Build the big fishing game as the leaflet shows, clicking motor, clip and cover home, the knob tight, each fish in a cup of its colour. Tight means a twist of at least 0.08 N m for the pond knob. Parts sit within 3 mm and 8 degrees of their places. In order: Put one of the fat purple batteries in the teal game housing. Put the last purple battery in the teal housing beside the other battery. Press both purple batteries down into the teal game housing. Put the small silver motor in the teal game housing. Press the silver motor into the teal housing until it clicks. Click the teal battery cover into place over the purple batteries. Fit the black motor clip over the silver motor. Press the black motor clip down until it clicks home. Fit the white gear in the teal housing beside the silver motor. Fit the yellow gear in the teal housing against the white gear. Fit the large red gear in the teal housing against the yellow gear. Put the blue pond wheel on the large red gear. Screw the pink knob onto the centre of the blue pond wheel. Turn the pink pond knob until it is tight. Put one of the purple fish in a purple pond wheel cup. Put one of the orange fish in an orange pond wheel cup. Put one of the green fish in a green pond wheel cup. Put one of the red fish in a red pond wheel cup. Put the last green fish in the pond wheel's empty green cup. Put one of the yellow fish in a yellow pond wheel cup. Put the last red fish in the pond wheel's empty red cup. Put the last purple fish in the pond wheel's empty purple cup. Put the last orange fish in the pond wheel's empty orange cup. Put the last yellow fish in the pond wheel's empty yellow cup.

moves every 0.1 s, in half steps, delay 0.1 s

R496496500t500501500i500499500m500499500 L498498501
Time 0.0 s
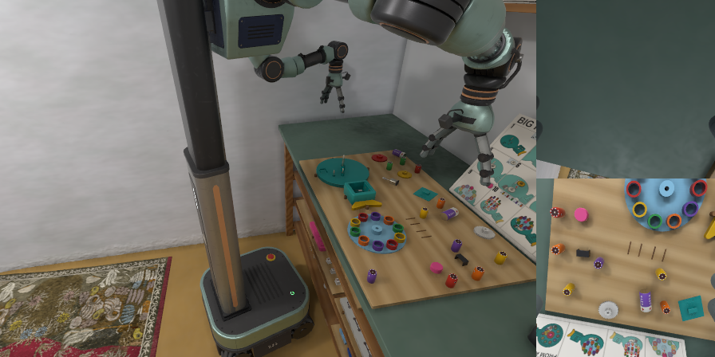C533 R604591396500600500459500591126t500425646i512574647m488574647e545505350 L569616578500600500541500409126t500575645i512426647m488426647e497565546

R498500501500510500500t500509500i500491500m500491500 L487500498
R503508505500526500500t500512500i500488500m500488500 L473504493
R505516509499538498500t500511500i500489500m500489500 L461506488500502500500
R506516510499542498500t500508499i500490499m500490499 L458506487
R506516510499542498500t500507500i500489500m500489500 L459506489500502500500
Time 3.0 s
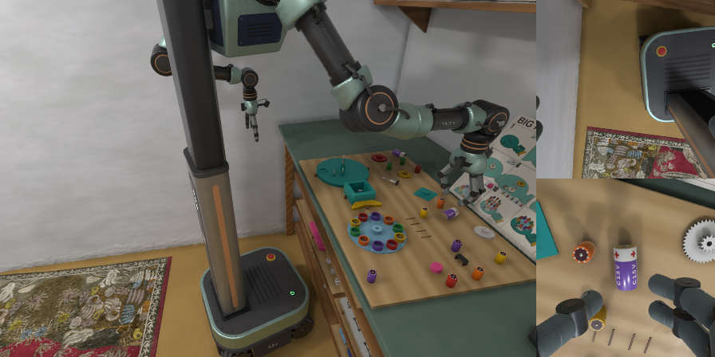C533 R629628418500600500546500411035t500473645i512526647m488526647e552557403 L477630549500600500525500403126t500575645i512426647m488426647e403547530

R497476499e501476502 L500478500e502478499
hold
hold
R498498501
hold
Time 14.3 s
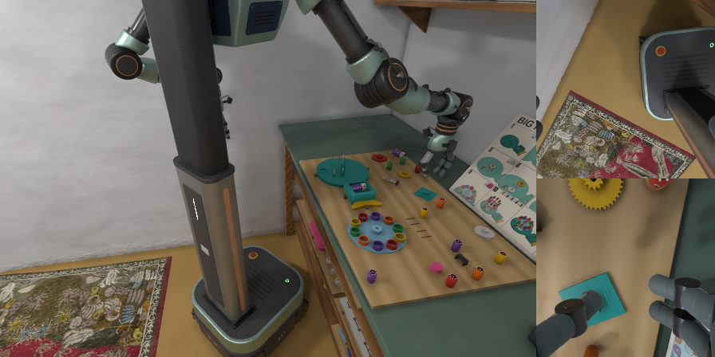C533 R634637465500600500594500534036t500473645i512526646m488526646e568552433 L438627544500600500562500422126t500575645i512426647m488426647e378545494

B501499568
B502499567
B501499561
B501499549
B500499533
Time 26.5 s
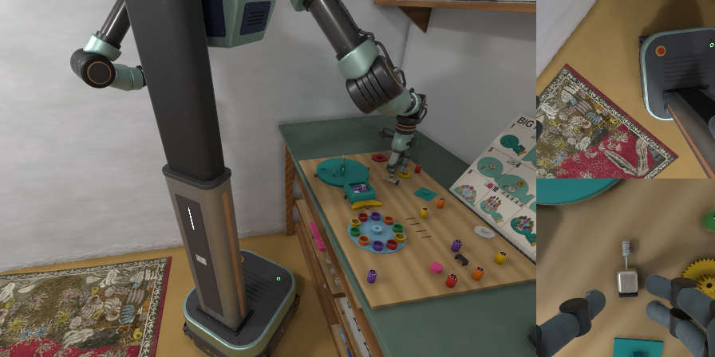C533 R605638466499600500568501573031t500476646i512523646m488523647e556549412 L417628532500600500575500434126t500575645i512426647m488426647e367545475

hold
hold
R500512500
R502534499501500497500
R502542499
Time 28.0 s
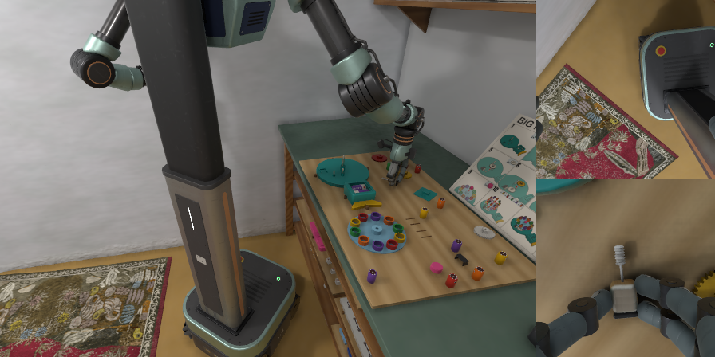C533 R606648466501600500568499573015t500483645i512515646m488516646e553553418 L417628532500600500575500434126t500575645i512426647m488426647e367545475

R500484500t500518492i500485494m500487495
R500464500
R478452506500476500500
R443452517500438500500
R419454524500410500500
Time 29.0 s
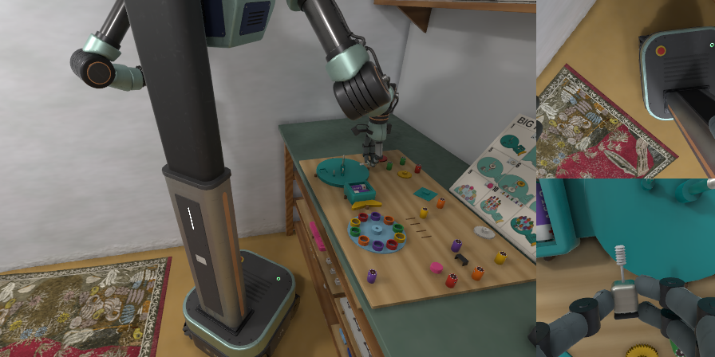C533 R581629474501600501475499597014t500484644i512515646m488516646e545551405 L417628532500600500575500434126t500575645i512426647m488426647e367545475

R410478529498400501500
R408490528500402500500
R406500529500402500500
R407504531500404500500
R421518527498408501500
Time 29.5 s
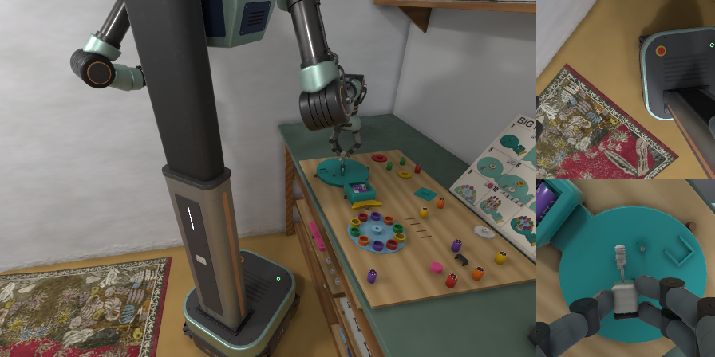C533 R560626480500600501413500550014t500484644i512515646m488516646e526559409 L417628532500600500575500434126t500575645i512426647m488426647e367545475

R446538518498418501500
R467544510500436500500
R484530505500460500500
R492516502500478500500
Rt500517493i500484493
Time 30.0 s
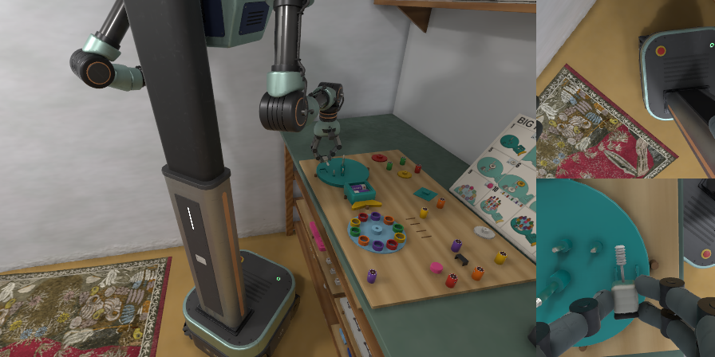C533 R546634485500600500401500486014t500484644i512515646m488516646e506563418 L416628533500600500575500434126t500575645i512426647m488426647e367545475

hold
hold
R499514498501502490500
R498528497502504480500
R494536494504506475500
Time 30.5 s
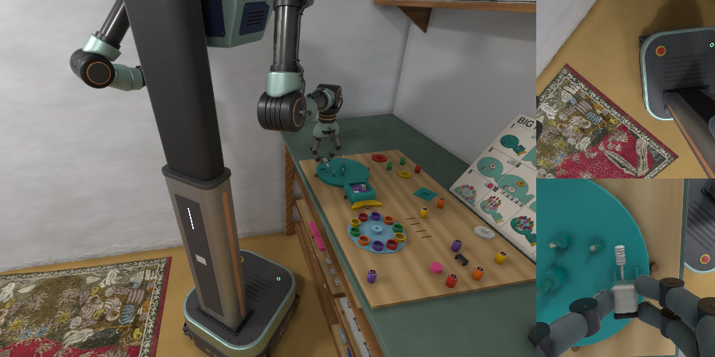C533 R546636485504600500401504485014t500483645i512514646m488515646e501563418 L417628532500600500575500434126t500575645i512426647m488426647e367545475

R495534496503506477500
R496526498503504485500
R499518498
R499508498
R497502499499500503500
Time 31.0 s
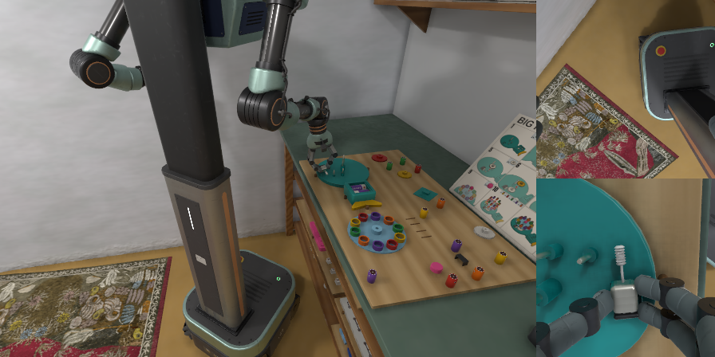C533 R545643484518598502402518489014t500483645i512514646m488515646e494562419 L416628532500600500575500434126t500575645i512426647m488426647e367545475

R499500498497500511500
R503502501496500521500
R507502500495500528500
R507502500497500527500
R506500503498500517500
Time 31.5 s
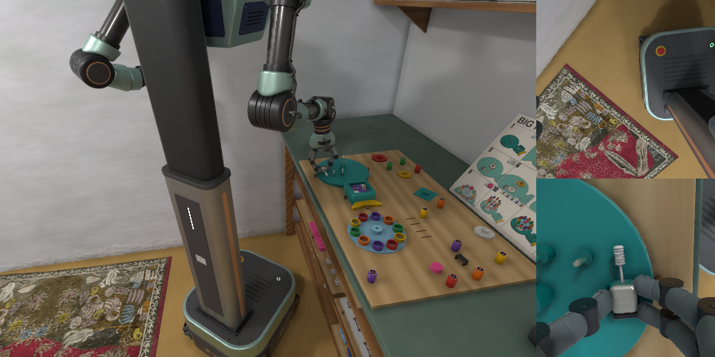C533 R546644484503600499401503489014t500483645i512514646m488515646e505564420 L416628532500600500575500434126t500575645i512426647m488426647e367545475

R504500507
R501500506
R498502501
hold
R500502500
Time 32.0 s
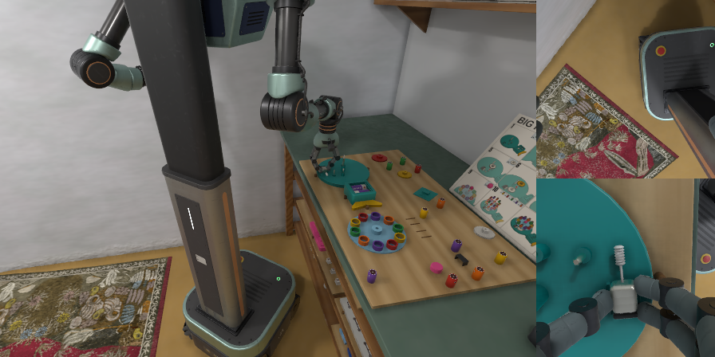C533 R546644485498600499401498489014t500483645i512514646m488515646e507564420 L416628532500600500575500434126t500575645i512426647m488426647e367545475

hold
hold
Rt500514495i500488496m500491497
Rt500505498i500496498m500497499
Rt500499500i500501500m500501500
Rt500498500i500502500m500502500
Rt500497500i500502500m500502500
Rt500498500m500502500
Ri500501500
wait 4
R501500497
hold
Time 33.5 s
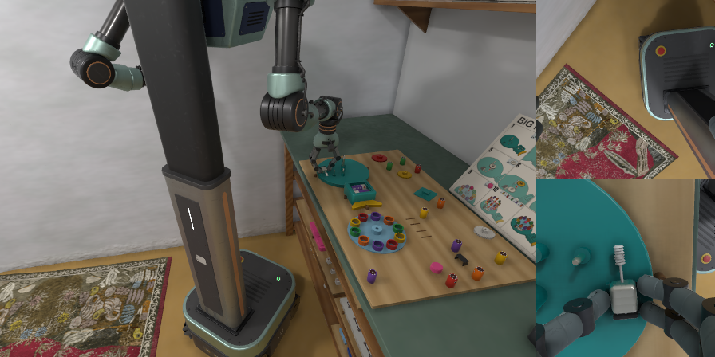C533 R546644485498600499401498489021t500479645i512517646m488519646e508564420 L416628532500600500575500434126t500575645i512426647m488426647e367545475

hold
hold
R500482500502500499500
R497466499502500496500
R492470498i500502500
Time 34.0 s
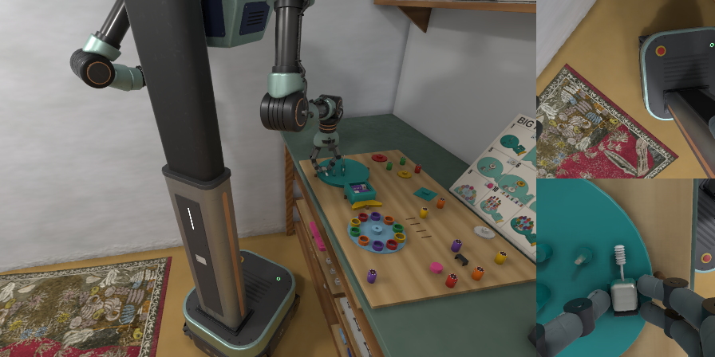C533 R546641485499600500401499489022t500479645i512517646m488519646e507564419 L416628533500600500575500434126t500575645i512426647m488426647e367545475

R485482497i500503500m500501500
R477494497
R473502497t500499500m500502500
R483508498
R493510500
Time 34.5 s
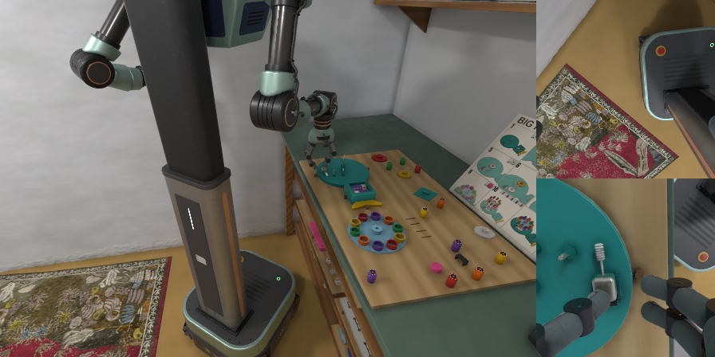C533 R541640484500600500401500489024t500479645i512520646m488520646e501563419 L416628532500600500575500434126t500575645i512426647m488426647e367545475

R500512500
R502512499
R499516498t500499501
R499518498
R497518499
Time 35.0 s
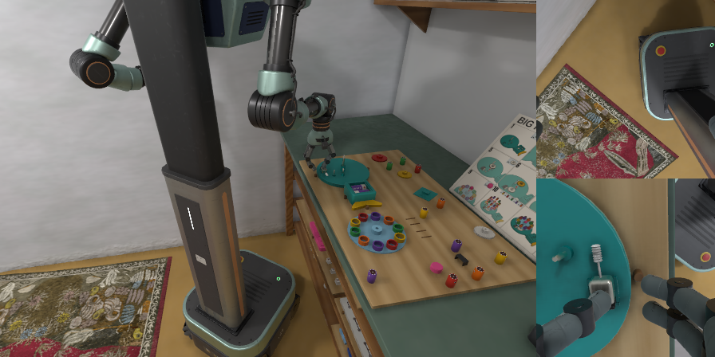C533 R541641484501600500401501489023t500480644i512520646m488521646e500563419 L416628532500600500575500434126t500575645i512426647m488426647e367545475

Rt500497503
hold
Rt500496503
R496512498t500495503
R496482498
R497448499t500495503
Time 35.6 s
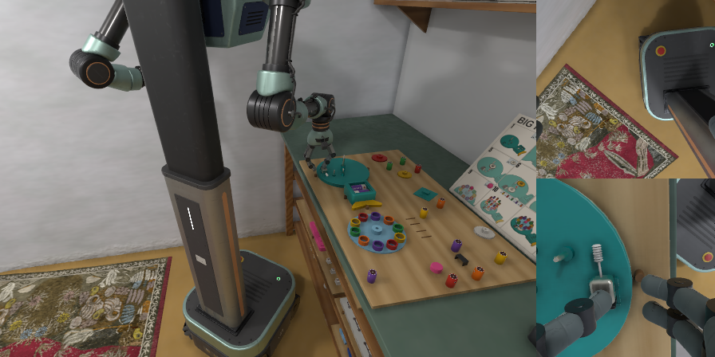C533 R541641484502600500401502489023t500480645i512520646m488521646e500563419 L416628532500600500575500434126t500575645i512426647m488426647e367545475

R501420502t500499501
R502418499t500502499
R499448498
R499482498
R500498500t500501499
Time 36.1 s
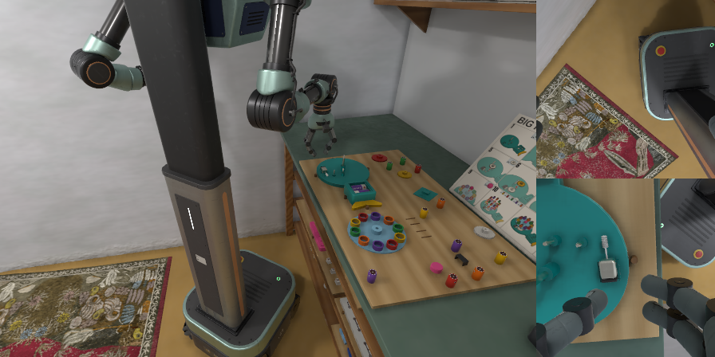C533 R541625484500600500401500489025t500478646i512520646m488521646e500562416 L416628532500600500575500434126t500575645i512426647m488426647e367545475

hold
hold
hold
Rt500497501i500503501m500503501
Rt500484504i500516504m500515504
Rt500466505i500530504m500530504
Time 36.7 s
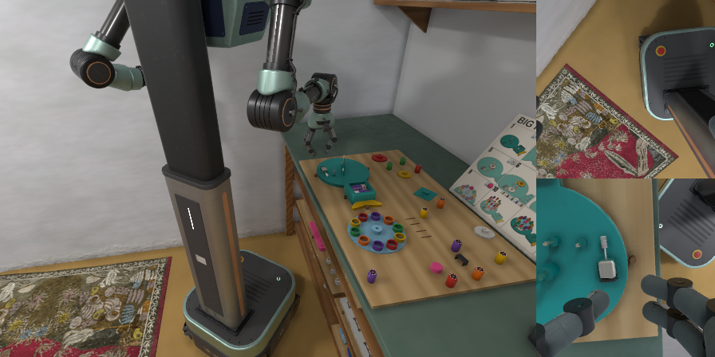C533 R541625484500600500401500489027t500477646i512521647m488522647e500562417 L416628532500600500575500434126t500575645i512426647m488426647e367545475

Rt500458501i500545501m500544501
Rt500463497i500536498m500536498
Ri500527496m500526496
Rt500486496
Ri500506498m500506498
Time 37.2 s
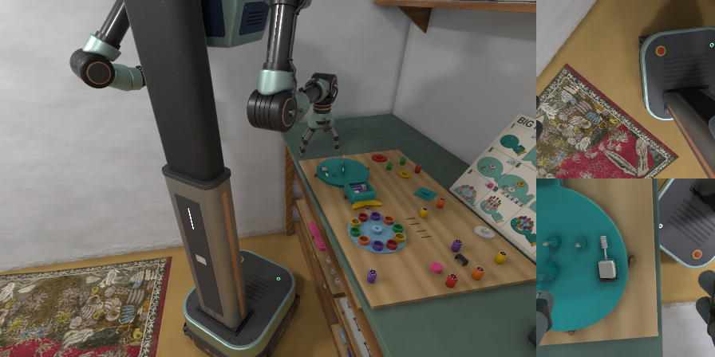C533 R541625484500600500401500489124t500429647i512570648m488570648e500562417 L416628532500600500575500434126t500575645i512426647m488426647e367545475

hold
R521500492500516500500t500508499i500492499m500493499
R556500477500548500500t500513500i500489500m500489500
R587502463500572500500i500489500m500489500
R596502458500578500500t500509499i500489499m500490499
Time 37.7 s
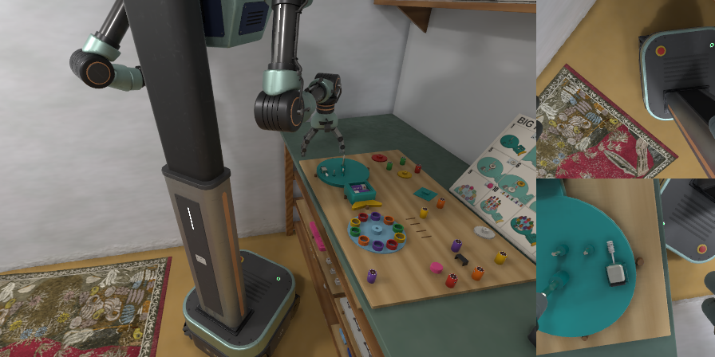C533 R548625481500600500401500511113t500434646i512565647m488565647e516560409 L416628533500600500575500434126t500575645i512426647m488426647e367545475

R595502461500580500500t500507500i500490500m500490500
R592502463500580500500t500507500i500489500m500489500
R589500462502580499500t500506500i500488500m500488500
R591498461502582499500t500507500i500489498m500489498
R587504463500578500500t500507500i500489493m500489493
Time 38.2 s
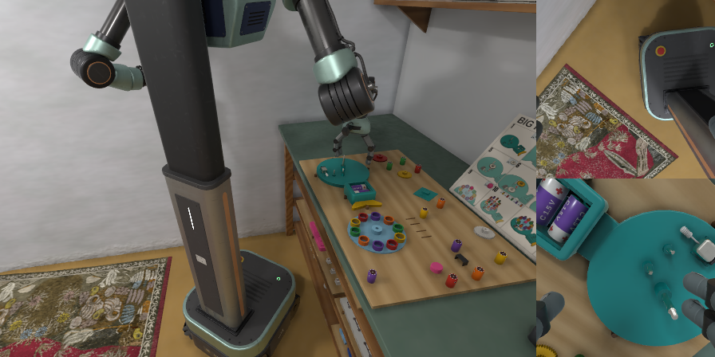C533 R573626471500600500432500574087t500445646i512548647m488549647e546546399 L417628532500600500575500434126t500575645i512426647m488426647e367545475

R593512460500580500500t500508500i500488487m500488487
R591518461500580500500t500508498i500488486m500488486
R591520461500580500500t500509494i500489490m500489490
R589522462499580498500t500509491i500490495m500489495
R587522463499578498500t500510488i500490499m500490499
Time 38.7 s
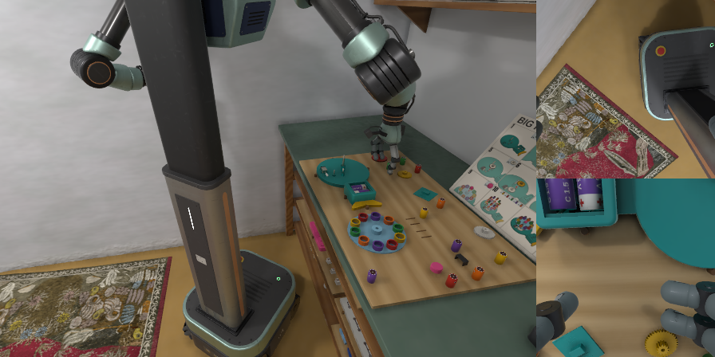C533 R597630461499600500498500600055t500457642i512530631m488530631e559538400 L417627532500600500575500434126t500575645i512426647m488426647e367545475

R589522462499580498500t500511489i500495500m500495500
R589522462500580500500t500510493i500495500m500495500
R582522466502574499500t500508497i500496500m500496500
R572520470501566497500t500506499
R553514476499550498500t500505500
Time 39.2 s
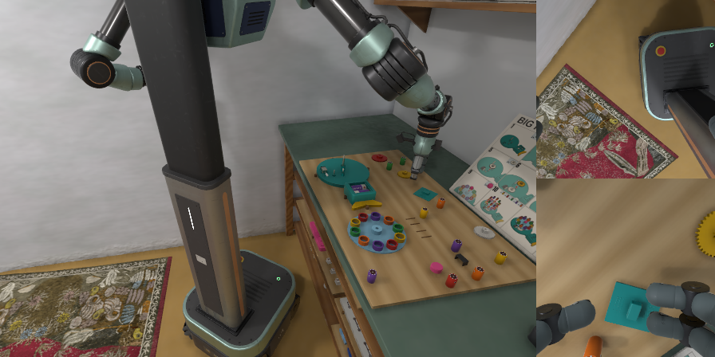C533 R619636451499600501563500578031t500472630i512521631m488521631e564541410 L417627532500600500575500434126t500575645i512426647m488426647e367545475

R535510484499534498500
R517504493499518498500t500505499i500498499m500498499
R505500497t500503500i500499500m500499500
Rt500502499i500498499m500498499
Rt500505497i500495498m500495498
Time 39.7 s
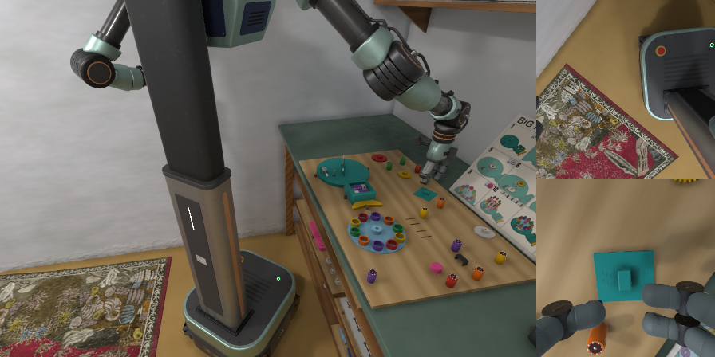C533 R627638448500600500579500562023t500478629i512518630m488518630e566542414 L417628532500600500575500434126t500575645i512426647m488426647e367545475

Rt500502500i500501500m500501500
hold
Rt500499502
hold
R497496499
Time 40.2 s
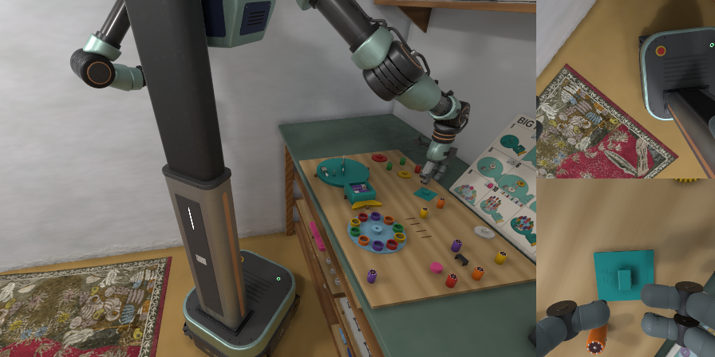C533 R626638448500600500578500562022t500480630i512519630m488519630e566542414 L417628532500600500575500434126t500575645i512426647m488426647e367545475

hold
hold
R498498501
R498502501
R498520501500502500500
R498538501
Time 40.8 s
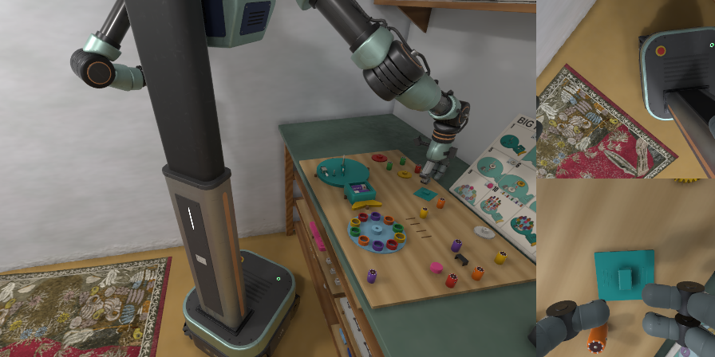C533 R626639448500600500579500562022t500480630i512519630m488519630e565543415 L417627532500600500575500434126t500575645i512426647m488426647e367545475

R498546501
R498546501
R498538501
R497528499t500505499i500496500m500496500
R497516499t500506499i500495500m500495500
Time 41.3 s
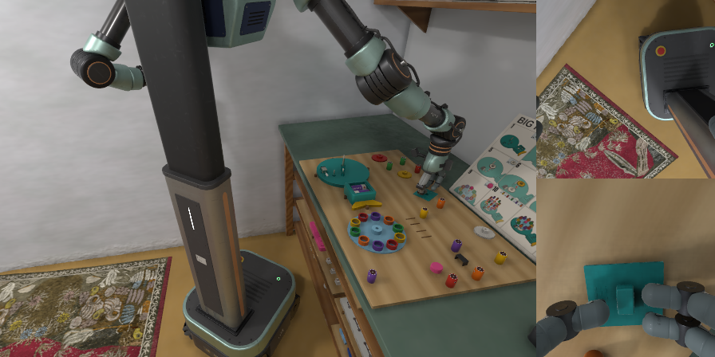C533 R626650448500600500579500561022t500480630i512519630m488519630e564548425 L417628532500600500575500434126t500575645i512426647m488426647e367545475

Rt500505500
Rt500503500i500495500m500495500
R497500499t500497500i500496500m500496500
Ri500495500m500495500
Rt500501499i500500499m500500499
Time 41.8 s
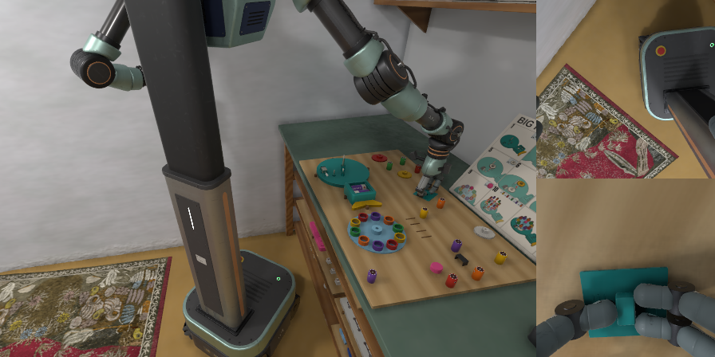C533 R626652449500600500579500561011t500484629i512513630m488513630e564548426 L417628532500600500575500434126t500575645i512426647m488426647e367545475

Rt500505498i500500499m500500499
Rt500508497i500499499m500499499
R500494500
R500470500i500496499m500496499
R495444499500502500500i500495498m500495498
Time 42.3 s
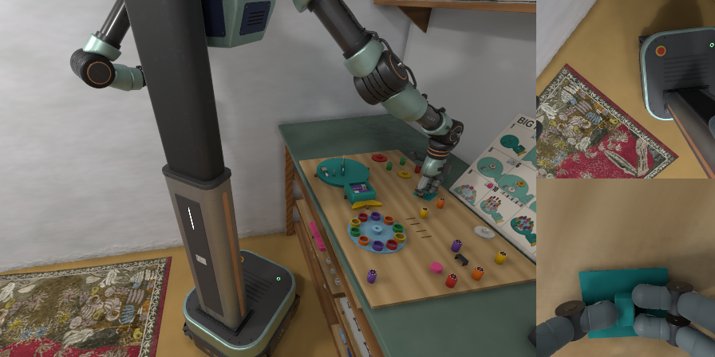C533 R626651449500600500579500561009t500487628i512513630m488513630e564548424 L417628532500600500575500434126t500575645i512426647m488426647e367545475

R462442499500510500500
R425458498500518500500t500505498i500495498
R400470498500524500500
R393472499501528502500
R390472501501528502500
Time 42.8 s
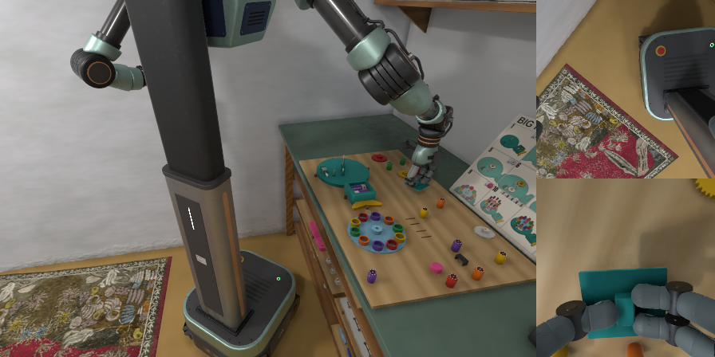C533 R614640448501600499585499552009t500487628i512512630m488512630e561541405 L417627532500600500575500434126t500575645i512426647m488426647e367545475

R391472503501528502500
R390474501501528502500
R391476499501530502500
R400486498501528502500
R412504500501524502500
